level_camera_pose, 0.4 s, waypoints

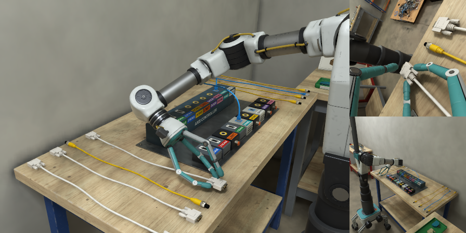R 104 495 694, 66 56 -50, -44 83 34, 37, tips 0 -30 200, 20 9 200, -21 9 200. Base. Camera 532, 0 41 91, 100 0 0
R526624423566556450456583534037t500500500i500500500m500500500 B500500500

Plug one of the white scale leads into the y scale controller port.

R524603431533581452454558568021i487498497m513498497
